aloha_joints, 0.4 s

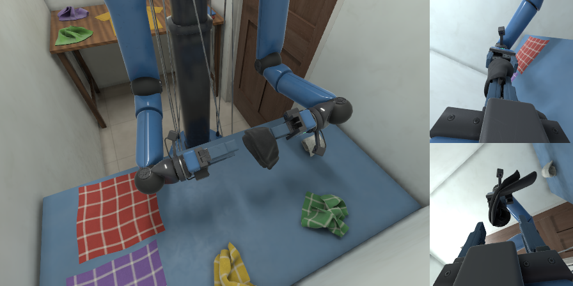R joints 10 3 86 98 -100 22, 448 -61 987, 1 99 13, -37 13 -92, 65. L joints 6 4 98 84 -99 -147, 452 37 1002, -2 -99 -14, -38 14 -91, 8. Torso joints 699. Base. Camera 736 -228 1444, -56 23 -79, 36 93 2
[0.112, 0.067, 1.714, 1.457, -1.734, -2.559, 0.09, 0.180, 0.051, 1.493, 1.702, -1.744, 0.378, 0.69, 0.699, 0.000, 0.000, 0.000]

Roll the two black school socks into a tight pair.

[0.112, 0.067, 1.714, 1.458, -1.734, -2.563, 0.05, 0.167, 0.042, 1.519, 1.705, -1.729, 0.392, 0.69, 0.699, 0.000, 0.000, 0.000]
